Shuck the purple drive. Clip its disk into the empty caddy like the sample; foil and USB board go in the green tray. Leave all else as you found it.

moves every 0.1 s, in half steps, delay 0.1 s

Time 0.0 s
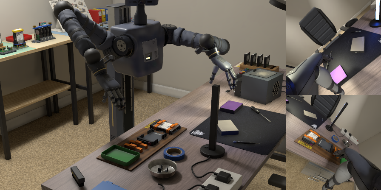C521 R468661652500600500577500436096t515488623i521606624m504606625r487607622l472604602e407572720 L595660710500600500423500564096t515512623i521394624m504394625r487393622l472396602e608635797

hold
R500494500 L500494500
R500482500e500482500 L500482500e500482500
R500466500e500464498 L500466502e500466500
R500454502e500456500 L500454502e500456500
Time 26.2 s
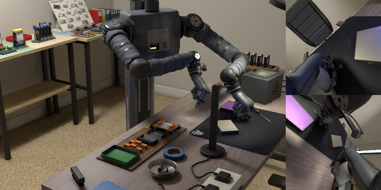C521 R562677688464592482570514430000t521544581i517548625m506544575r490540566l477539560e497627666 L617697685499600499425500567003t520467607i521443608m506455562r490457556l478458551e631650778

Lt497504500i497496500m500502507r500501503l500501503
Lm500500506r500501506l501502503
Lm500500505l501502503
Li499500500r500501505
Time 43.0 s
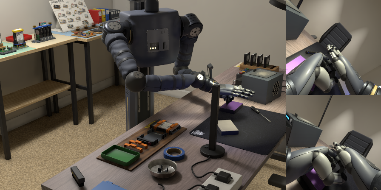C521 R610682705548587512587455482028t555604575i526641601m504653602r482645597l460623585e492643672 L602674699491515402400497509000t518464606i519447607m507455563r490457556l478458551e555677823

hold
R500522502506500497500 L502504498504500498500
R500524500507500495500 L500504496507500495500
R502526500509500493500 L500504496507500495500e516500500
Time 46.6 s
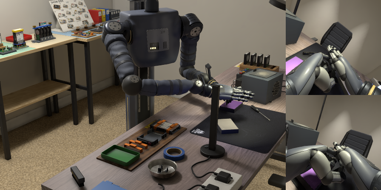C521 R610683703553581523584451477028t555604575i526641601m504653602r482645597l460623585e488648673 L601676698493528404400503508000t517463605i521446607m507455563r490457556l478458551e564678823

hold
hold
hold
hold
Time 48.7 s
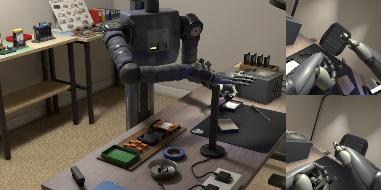C521 R608660697554581523584451476028t555604575i526641601m504653602r482645597l460623585e487631664 L601672696493527404400503508000t518464607i519446607m507455563r490457556l478458551e566679821

R497464488e495468489 L497480492
R497482494e497482494 L500488496
R500496498e500494498
hold
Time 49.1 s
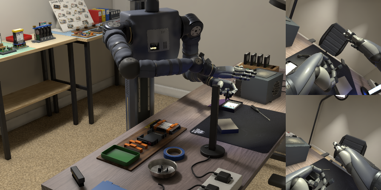C521 R608654695554581523584451476028t555604575i526641601m504653602r482645597l460623585e486624662 L600668695493527404400503508000t519463606i519446607m507455563r490457556l478458551e568679819

hold
R454496483497500506500 L506482483512518497500
R407492465493500513500 L510468469526538495500
R390490455494500517500e404426471 L512468462533544492500
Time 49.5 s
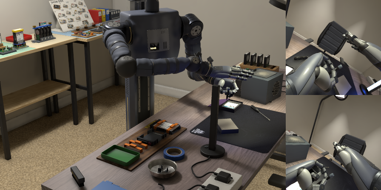C521 R601653692551583521585453477028t555604575i526641601m504653602r482645597l460623585e483622660 L601666692484533407402504518000t519463606i519446607m507455563r490457556l478458551e576679818

R390492459494500517500e403420479 L510472463533544490500
R389492463494500517500 L509478457531544486500
R387494467494500519500 L508484447530544484500
R386494471494500519500 L508496435530544482500
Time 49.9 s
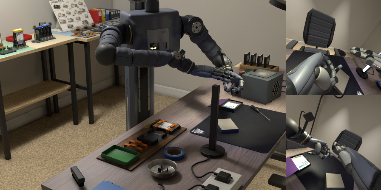C521 R577651683541590516590463479028t555604575i526641601m504653602r482645597l460623585e462607656 L602661684461556427414504550000t519463606i519446607m507455563r490457556l478458551e615665807

R384496475494498519500e408428519 L507508425528544481500
R383498480494498519500e405434527 L505516419524544479500
R383498482492500519500e404442536 L502518417521544477500
R383500484492500519500e406452543 L498520416519544476500
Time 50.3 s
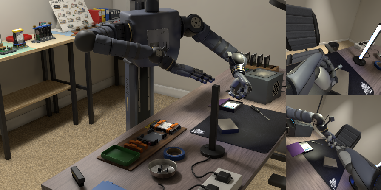C521 R551651677529595512595474481028t555604575i526641601m504653602r482645597l460623585e440593659 L604664668451575456435503576000t519463606i519446607m507455563r490457556l478458551e631652787

R383500484494500519500e405466551 L496522416519544474500t500494498
R383498482494498519500e402486558 L494524416515544470500
R385498483494498519500e401518562 L494522416513542470500
R385500483494500519500 L494522416510542469500
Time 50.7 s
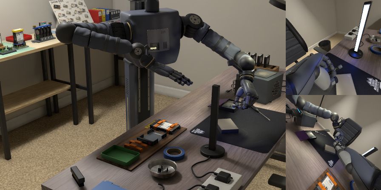C521 R525650673516598506597485482028t555604575i526641601m504653602r482645597l460623585e419587670 L604670651458589483465502594000t518463606i519446607m507455563r490457556l478458551e631645763

R383500484492500519500 L494524418506544467500
R383500484492498519500 L493526422504544467500
R391500485494498517500 L494528428502542468500
R433500492497500510500 L495538438498536470500
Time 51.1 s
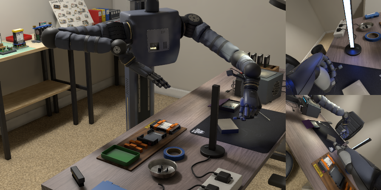C521 R500651669504600501598497482028t555604575i526641601m504653602r482645597l460623585e399596686 L604675635478597499497500600000t518463606i519446607m507455563r490457556l478458551e622638741

R475500497 L494552450497528476500
L496566468498516486500
L500570482
L499560494
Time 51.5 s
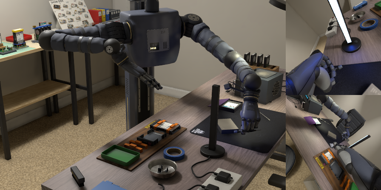C521 R494651667501600500598499482028t555604575i526641601m504653602r482645597l460623585e393600693 L604687625492600502515499599000t518463606i519446607m507455563r490457556l478458551e611635728

L498544498
L500532500
L500520500
L498510500
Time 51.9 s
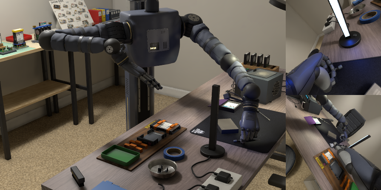C521 R494651668501600500598500482028t555604575i526641601m504653602r482645597l460623585e394600693 L604696625492600501515500599000t518463606i519446607m507455563r490457556l478458551e607638726

hold
hold
hold
Lt501495498i501506497
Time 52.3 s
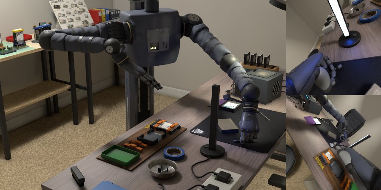C521 R494651668500600500598500482028t555604575i526641601m504653602r482645597l460623585e394600693 L604697625492600501515500599000t518463606i519446607m507455563r490457556l478458551e606639726

Lt500498499i500502499
Lt500501500i500499500
Lt500502500i500498500
Lt500503500i499497500
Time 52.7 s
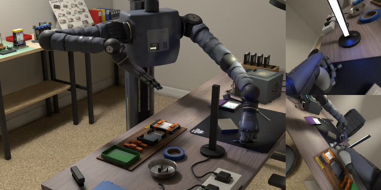C521 R494651668500600500598500482028t555604575i526641601m504653602r482645597l460623585e394600693 L604697625492600501515500599000t518465606i519445607m507455563r490457556l478458551e606639726

L502500500t500504500i499496500
Lt500510500i499489500m500501505r500502504l500502504
Lt499510500i498489500m500501506r500501503l500501503
Lt499505500i499494500m500500506r500502506l501502505
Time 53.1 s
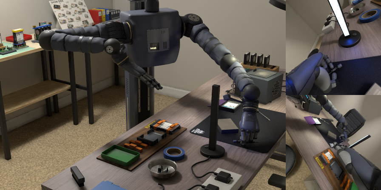C521 R494651668500600500598500482028t555604575i526641601m504653602r482645597l460623585e394600693 L604697625492600501515500599012t518472606i518436607m507456566r490458558l478459553e606639726

Lt499500500m500500506r500501504l501500503
Lt500497500m500501505r500500504l500500503
Lr500500502l500500502
Lr500500502
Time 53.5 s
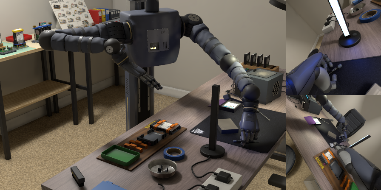C521 R494651668500600500598500482028t555604575i526641601m504653602r482645597l460623585e394600693 L604697625492600501515500599014t517474606i517433607m507457573r490459563l478460557e606639726

Lm500500501r500500502l501500501
Lr500500502l501500501
hold
L500498500r500501501l500501501
L500488500
L500472502
L497438508
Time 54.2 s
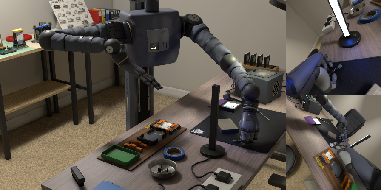C521 R494651668500600500598500482028t555604575i526641601m504653602r482645597l460623585e394600693 L604696625492600501515500599013t517472606i517433607m507457574r490460566l478461559e607639726

L490410517500498500500
L480422539500486500500e557488540
L471450558500474498500e557504554
L464466573502466496500
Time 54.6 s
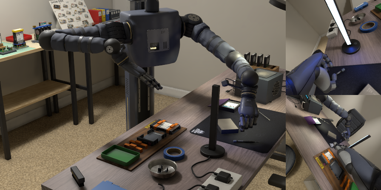C521 R494651667501600500598500482028t555604575i526641601m504653602r482645597l460623585e394600693 L602680629493600500510500599013t517472606i517433607m507457574r490460566l478461560e616636732

L454470586502460496500
L447472599502458496500
L446472603502456496500
L446472603504454496500
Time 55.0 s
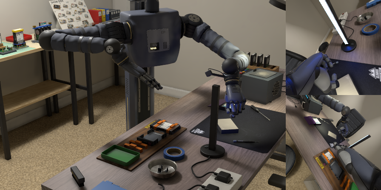C521 R494651668500600500598500482028t555604575i526641601m504653602r482645597l460623585e394600693 L592673647496600498481501598013t517472606i517433607m507457574r490460566l478461560e624640744

L446472603505456495500
L452476590504462496500e489508493
L472488550504478498500
L491496513
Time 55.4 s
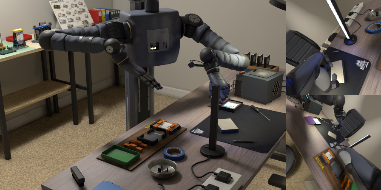C521 R494651668500600500598500482028t555604575i526641601m504653602r482645597l460623585e394600693 L581667669500600498451501587013t517472606i517433607m507457574r490460566l478461560e624643747

R502500500
hold
Li500500501
Lt501504506i500495508m499500507
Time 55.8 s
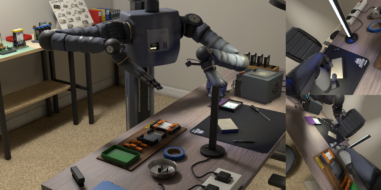C521 R494651668500600500598500482028t555604575i526641601m504653602r482645597l460623585e394600693 L580666671500600500448500586013t517472606i517433607m507457574r490460566l478461560e623643746

Lt501516515i501481516m498495526
Lt501529517i503469515m498470544
Lt498532510i503473507m502447540
Lt498523502i502489501m502445523
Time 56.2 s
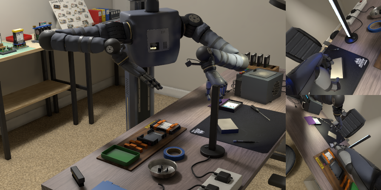C521 R494651668500600500598500482028t555604575i526641601m504653602r482645597l460623585e394600693 L580666671500600500449500586044t518489622i520409624m505452603r490460566l478461560e623643746

Lt497511498i503494499m500468504
Lm500485500
hold
hold
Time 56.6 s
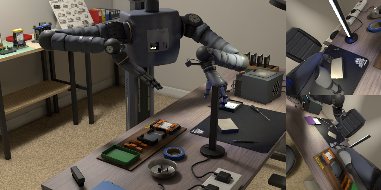C521 R494651668500600500598500482028t555604575i526641601m504653602r482645597l460623585e394600693 L580666671500600500449500586096t515512623i523395624m506397625r490460566l478461560e623643745

Ri499500500
Rt502494505i495486512m500487512r500495505l500499501
Rt499481511i491456526m499441524r501464522l501485512
Rt490468512i493425522m501403499r505416512l508448518
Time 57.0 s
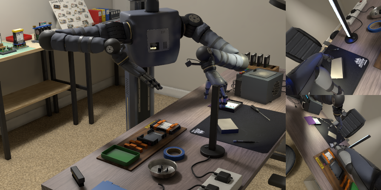C521 R494651668500600500598500482025t555603576i524636606m504650605r482643599l460623585e394600693 L580666671500600500449500586096t515512623i523394624m506394626r490460566l478461560e623643745

Rt477459504i497432509m502413463r507407469l516423491
Rt471462495i499459499m502455451r506440449l515438462
Rt479472493m501489470l514475459
Rt490487498m501499490l504496482 L500500502
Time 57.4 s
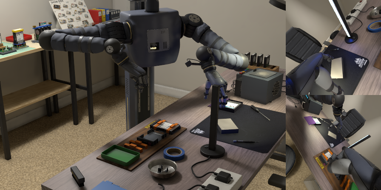C521 R494651668500600500598500482000t534559585i517557627m506545585r489541582l475542581e394600693 L580666671500600500449500586096t515512623i523394624m506394626r490460566l478461560e623643745

Rt495497497i501497499r500500495l500499494
Rt497498499i501494498m500500499r500501496l500500497
L500500500 B500500502
Ri500496499r500500499 B500500511
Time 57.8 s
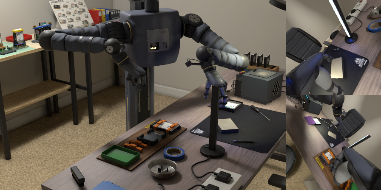C521 R494651668500600500598500482000t522546581i517551625m506544575r490540567l478538560e394600693 L580666671500600500449500586096t515512623i523394624m506394626r490460566l478461560e623643746

Ri500499500 B500500526
B500500541
R504500502500498502500 L504500502 B500500554
R504500502 B501500563
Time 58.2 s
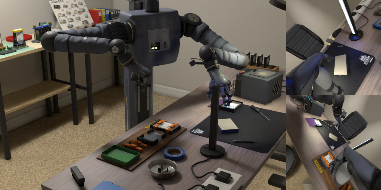C521 R502651667501600500599499489000t521545581i517548625m506544574r490540566l478539559e400600685 L587666677500600500443500582096t515512623i523394624m506394626r490460566l478461560e625643754

L502500502 B501500567
L500500502500498500500 B501500568
B500500565
B500500558
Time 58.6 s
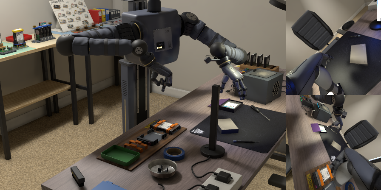C521 R525651669500600500599500510000t521545581i517548625m506544574r490540566l478539559e422600665 L606666695500600500427500568096t515512623i523394624m506394626r490460566l478461560e628643779

L500500500 B501500547
B501500534
R498500498 B501500520
L498500498
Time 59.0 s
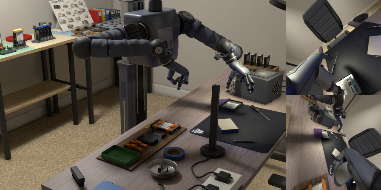C521 R541651673500600500597500525000t521545581i517548625m506544574r490540566l478539559e439600654 L618666712500600500417500556096t515512623i523394624m506394626r490460566l478461560e626643797

L496498498500502500500
hold
hold
R500500500 L502500500
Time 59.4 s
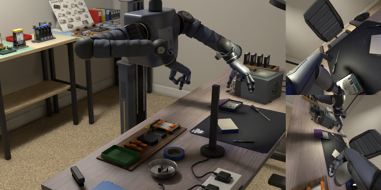C521 R542651673500600500597500526000t521545581i517548625m506544574r490540566l478539559e441600653 L618666713500600500417500556096t515512623i523394624m506394626r490460566l478461560e626643798

hold
hold
hold
hold
hold
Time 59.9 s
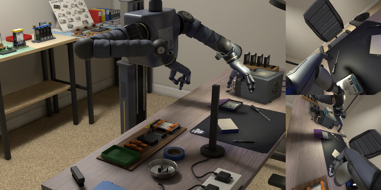C521 R542651673500600500597500526000t521545581i517548625m506544574r490540566l478539559e441600653 L618666712500600500417500556096t515512623i523394624m506394626r490460566l478461560e626643798

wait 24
R533514540
R568526581
R582532595
R582532597e654456460
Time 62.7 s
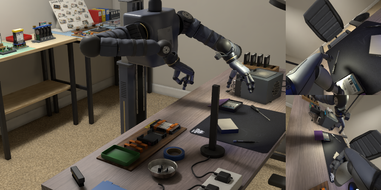C521 R549653681500600500597500526000t521545581i517548625m506544574r490540566l478539559e451595648 L618666712500600500417500556096t515512623i523394624m506394626r490460566l478461560e626643798

R580532597e668470474
R578530598
R580530599
R580532597
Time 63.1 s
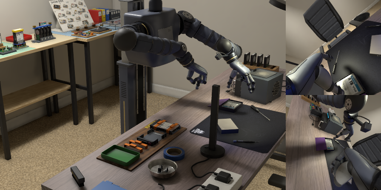C521 R566661702499600500596501526000t521545581i517548625m506544574r490540566l478539559e487588642 L618666712500600500417500556096t515512623i523394624m506394626r490460566l478461560e626643798

R580532597e651534537
R578536594e641538552
R568556585500502498500e617554551
R557576570e593570551 Le498502500
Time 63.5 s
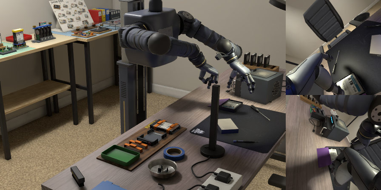C521 R583668723499600500596501526000t521545581i517548625m506544574r490540566l478539559e521595650 L618666712500600500417500556096t515512623i523394624m506394626r490460566l478461560e626643798

R537584544e557574538
R519578522e527566523
R505558507e507548509
R500536502e500528504
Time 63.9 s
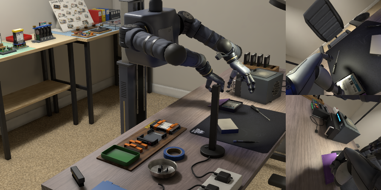C521 R592685734499600500597501525000t521545581i517548625m506544574r490540566l478539559e535610659 L618666712500600500417500556096t515512623i523394624m506394626r490460566l478461560e626643798

R500522500
R498514500
R494508503
R489504505
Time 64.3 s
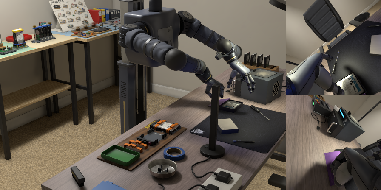C521 R592691735500600500597500526000t521545581i517548625m506544574r490540566l478539559e535614660 L618666712500600500417500556096t515512623i523394624m506394626r490460566l478461560e626643798

R487506508
R487506510
R482504514
R476502517
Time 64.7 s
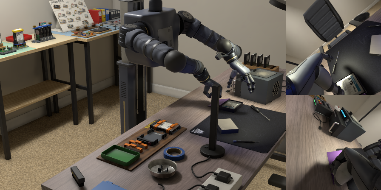C521 R589692736500600500597500525000t521545581i517548625m506544574r490540566l478539559e534616660 L618666712500600500417500556096t515512623i523394624m506394626r490460566l478461560e626643798

R474500519
R478498519
R485486512
R494478503e504480498
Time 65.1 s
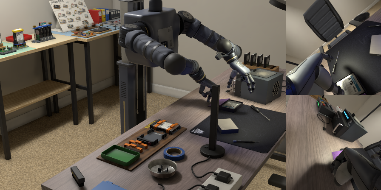C521 R584692740500600500597500525000t521545581i517548625m506544574r490540566l478539559e534619660 L618666712500600500417500556096t515512623i523394624m506394626r490460566l478461560e626643798

R500484500
hold
R500500500
hold
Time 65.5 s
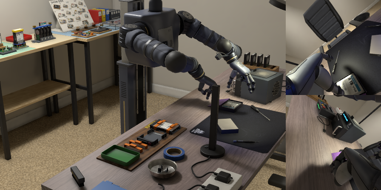C521 R583689741500600500597500525000t521545581i517548625m506544574r490540566l478539559e535617660 L618666712500600500417500556096t515512623i523394624m506394626r490460566l478461560e626643798

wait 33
R479466472
R457436445 L499504508498500498500
R447432428500502500500e417434441 L498522551490500487500
R448444420500506500500e405438447 L497542597483500474500
